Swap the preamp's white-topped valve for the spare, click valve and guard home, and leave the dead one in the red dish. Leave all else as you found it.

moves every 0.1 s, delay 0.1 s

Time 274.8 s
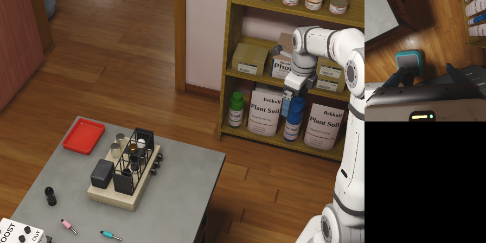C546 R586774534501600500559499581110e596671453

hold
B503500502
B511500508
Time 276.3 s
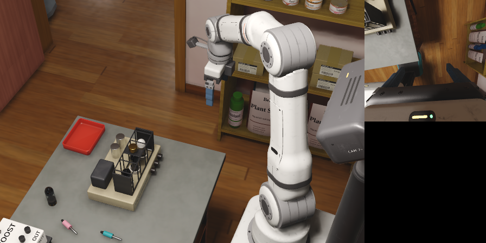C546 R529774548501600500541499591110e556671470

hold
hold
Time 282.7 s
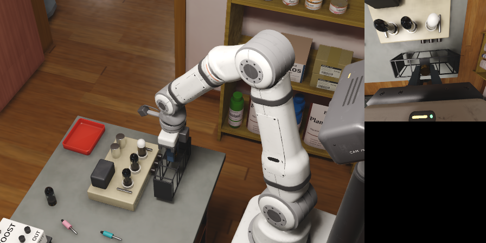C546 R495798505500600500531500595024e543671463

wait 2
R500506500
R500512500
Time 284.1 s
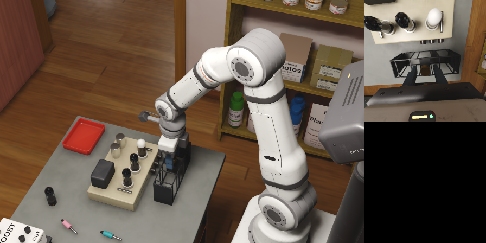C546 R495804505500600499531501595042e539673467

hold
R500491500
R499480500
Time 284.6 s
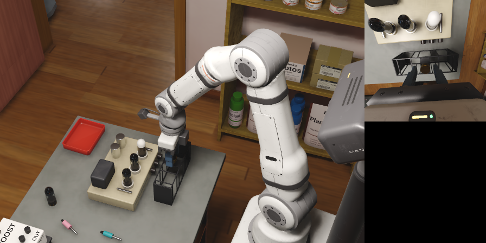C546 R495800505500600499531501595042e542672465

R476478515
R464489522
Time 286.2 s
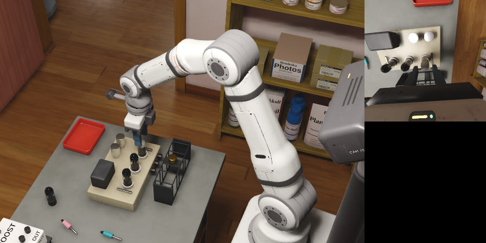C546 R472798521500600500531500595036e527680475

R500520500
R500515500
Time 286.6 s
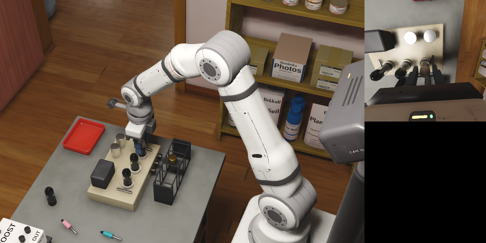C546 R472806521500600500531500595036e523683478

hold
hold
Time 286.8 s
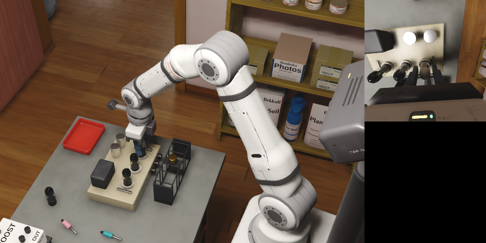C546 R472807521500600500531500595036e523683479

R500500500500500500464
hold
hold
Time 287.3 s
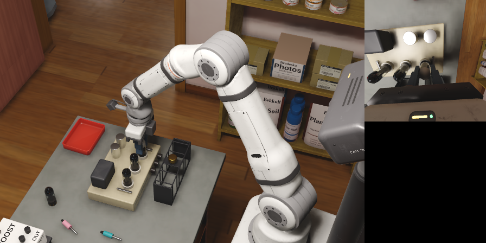C546 R471807520500600500531500595025e523683479

hold
hold
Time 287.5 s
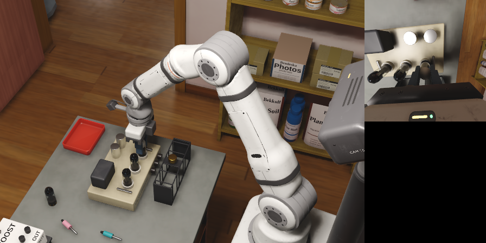C546 R471807520500600500531500595024e523683479

hold
R501495500
R501490500
R501479500
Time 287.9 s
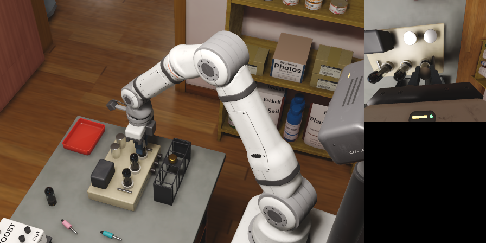C546 R471807520500600500531500595024e523683478

R499473501
R491469505
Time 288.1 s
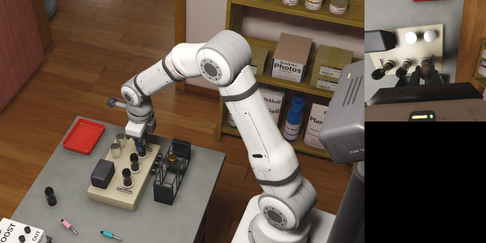C546 R472803521500600500531500595024e525682477

R481468510
R469477517
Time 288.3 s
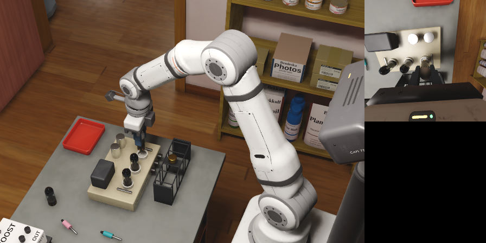C546 R470796521500600500531500595024e527680475

R458489523
R452498526
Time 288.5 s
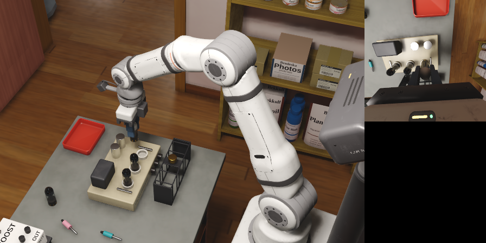C546 R464791525500600500532500595024e525682476

R452502526
R452504525
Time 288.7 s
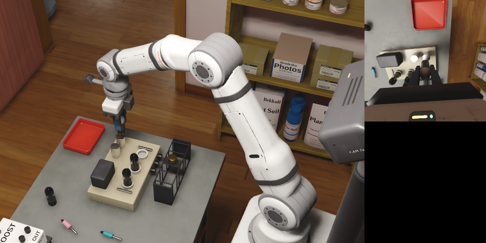C546 R454790531501600500532500595024e518687480

R452506525
R453510526
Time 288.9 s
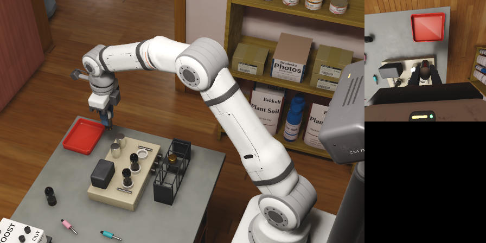C546 R443791536501600500532500595024e511694485

R456516524
R465526519
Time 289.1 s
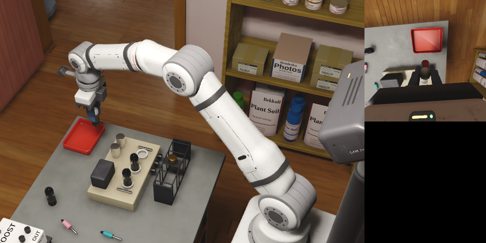C546 R433793542501600500532500595024e503703489

R476533513
R488531506
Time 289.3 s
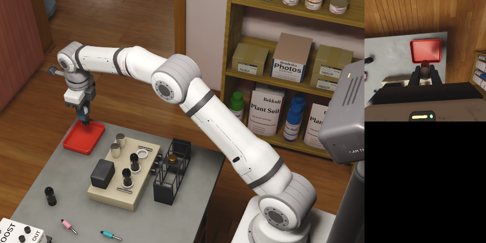C546 R425798546501600500532500595024e497713493

R497523502
R501512500
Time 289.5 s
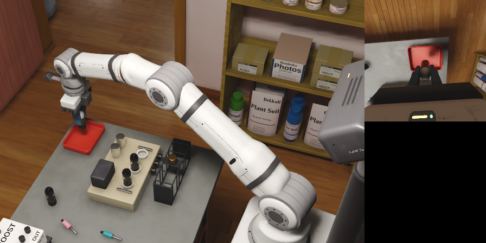C546 R422805548501600500532500595024e494720495

R501504500
hold
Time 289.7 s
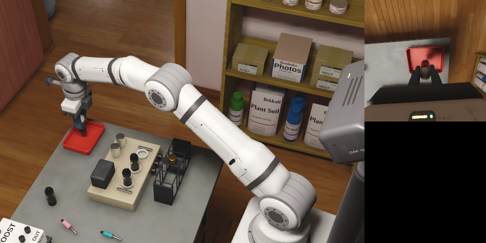C546 R422808548500600500532500595024e493721496

hold
R500505500
R500511500
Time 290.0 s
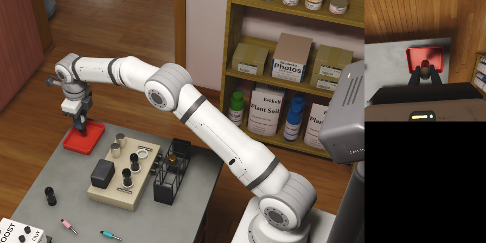C546 R422808548500600500532500595024e493721496

R501516499
R501516499
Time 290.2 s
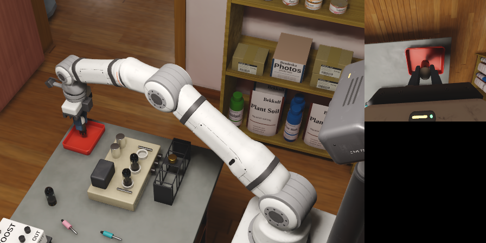C546 R422811548500600500532500595024e493722496

R501514500
R500510500
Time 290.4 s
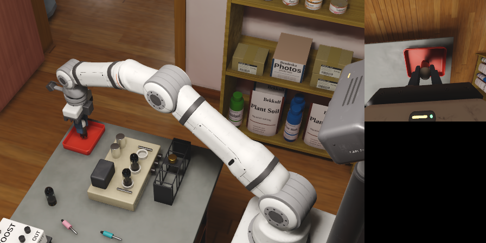C546 R422814548500600500532500595024e492723496

R500506500
R500503500500500500520
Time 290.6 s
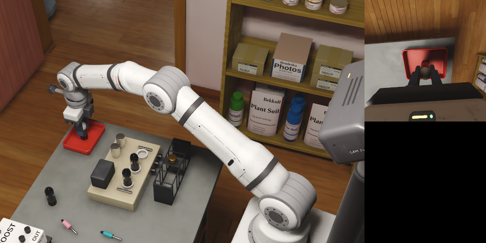C546 R422817548500600500532500595024e492724497

hold
hold
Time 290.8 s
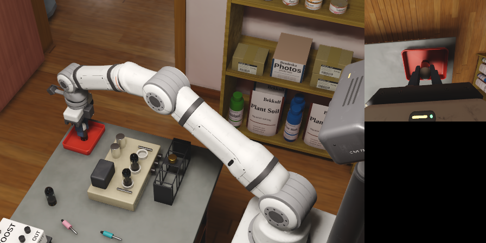C546 R422817548500600500532500595024e492724497

hold
hold
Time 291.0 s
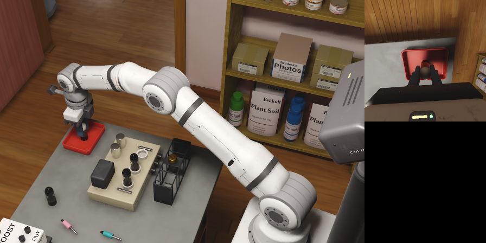C546 R422817548500600500532500595024e492724497

hold
hold
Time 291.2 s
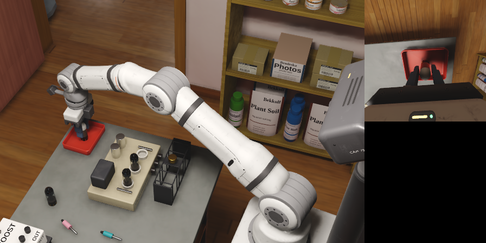C546 R422818548500600500532500595036e492725497

hold
hold
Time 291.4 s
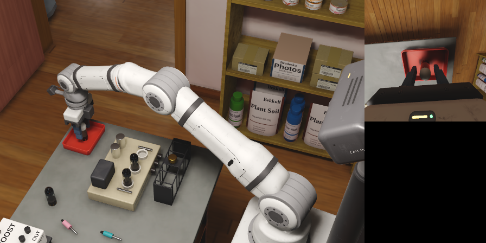C546 R422818548500600500532500595044e492725497

hold
R500491499
R500481499
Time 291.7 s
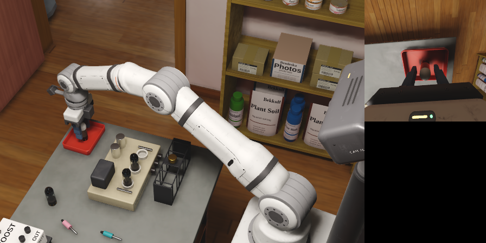C546 R422818548500600500532500595044e492725497

R500468499
R500461498
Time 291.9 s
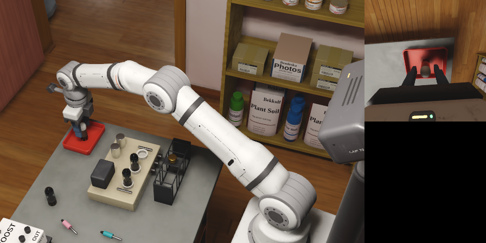C546 R422814548500600500532500595044e492723496

R497463487
R494472474
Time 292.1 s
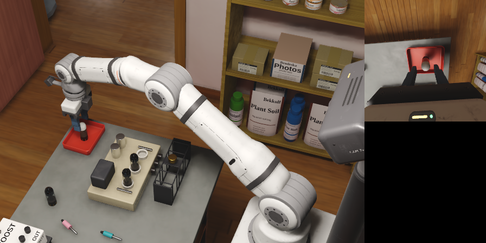C546 R422806547500600500532500595044e494719495

R491484462
R489493454
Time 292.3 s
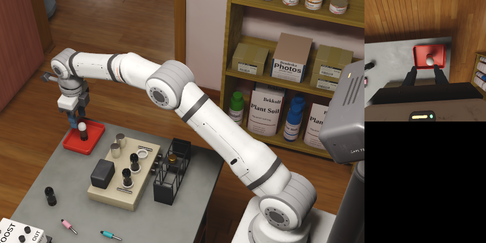C546 R421799542500600500532500595044e494715491

R488500451
R488504450
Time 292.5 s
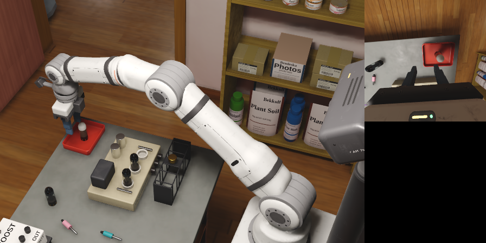C546 R418798532500600501532499595044e494711486

R488506450
R488506450
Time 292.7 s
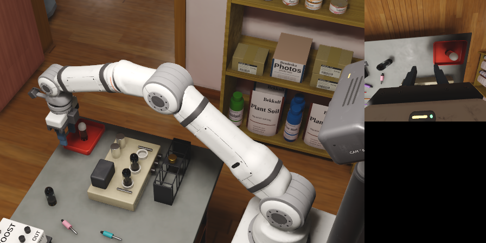C546 R416798522500600501532499595044e493709481

R488506451
R489506451
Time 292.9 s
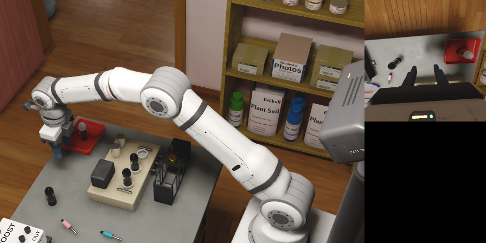C546 R413800511500600501532499595044e492707475

R489506453
R490505456
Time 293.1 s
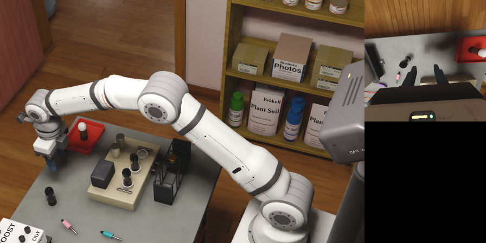C546 R410801500500600501532499595044e491706470

R492504466
R495502478
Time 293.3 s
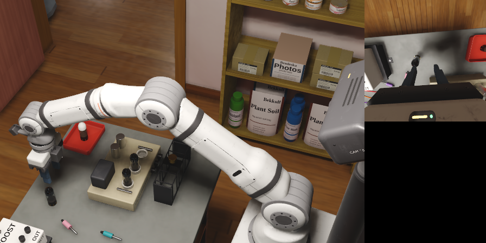C546 R408803490500600501532499595044e489706466

R497501489499500500500
hold
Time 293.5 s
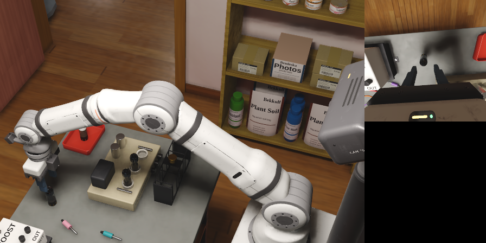C546 R407803485500600501532499595044e488706463

hold
hold
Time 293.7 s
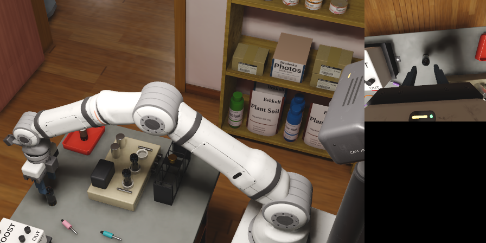C546 R406803484500600500532500595044e488706463

R499506502500500500492
R498514503
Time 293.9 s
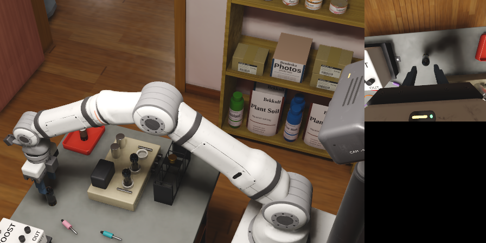C546 R406803484500600500532500595044e488706463

R498520502
R499522501
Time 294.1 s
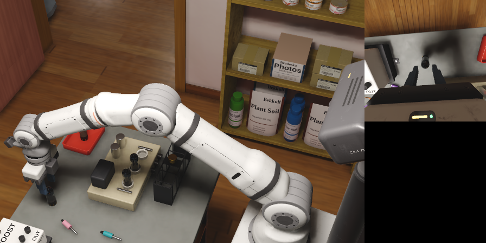C546 R406807485500600500532500595036e487708464

R500522500
R501520500
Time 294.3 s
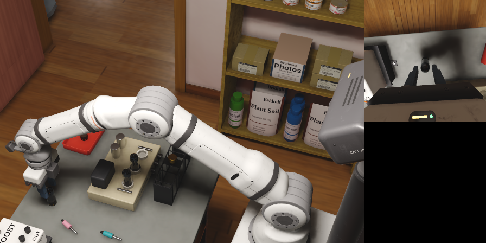C546 R405812485500600500532500595036e486710464

R501515500
R500510500
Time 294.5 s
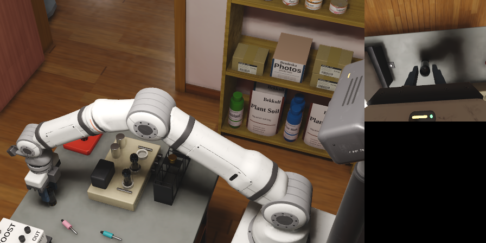C546 R406816485500600500532500595036e484712464

hold
R500501500
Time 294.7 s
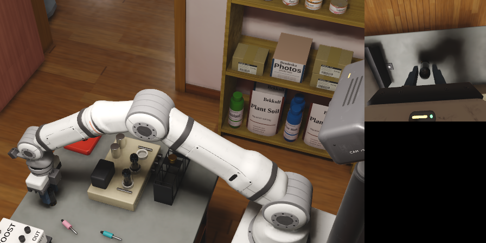C546 R406818485500600500532500595036e484713465

R500499500500500500464
hold
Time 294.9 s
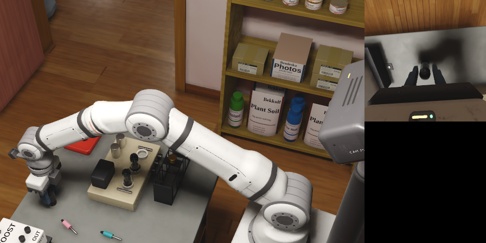C546 R406818485500600500532500595036e483714465

hold
hold
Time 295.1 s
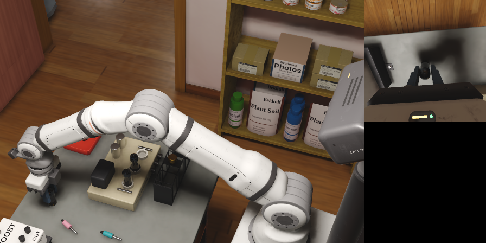C546 R405818485500600500532500595025e483714465

hold
hold
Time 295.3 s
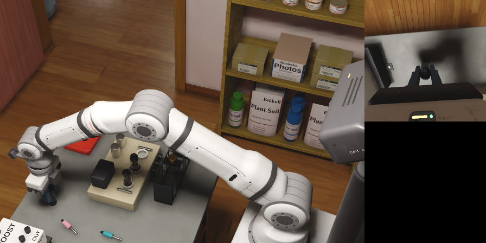C546 R405818485500600500532500595024e483714465

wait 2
R501490500
R501479500
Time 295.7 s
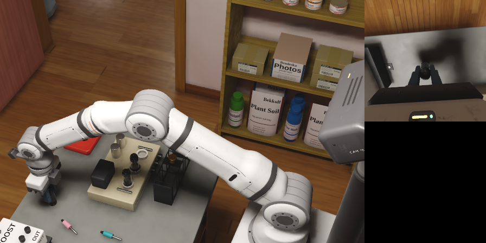C546 R405818485500600500532500595024e483714465

R500465500
R502456501
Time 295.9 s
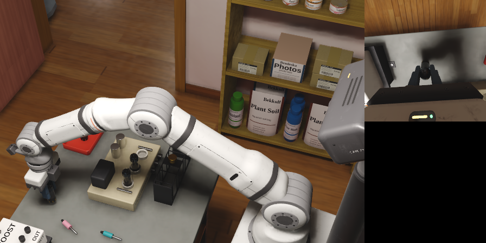C546 R406812485500600500532500595024e485712464

R511455506
R523462512
